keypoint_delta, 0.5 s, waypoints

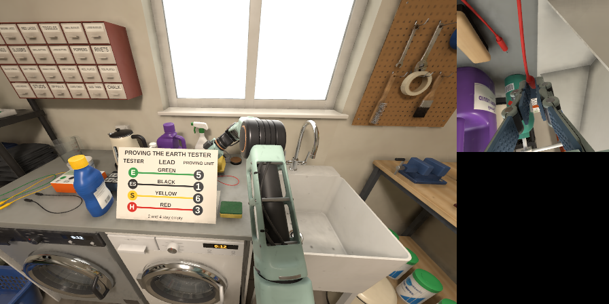R -179 464 650, -74 67 -6, 9 1 -100, 11. Base. Camera 1480, 0 50 87, 100 0 0

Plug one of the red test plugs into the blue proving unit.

R501343502493489501488489522 B500500500
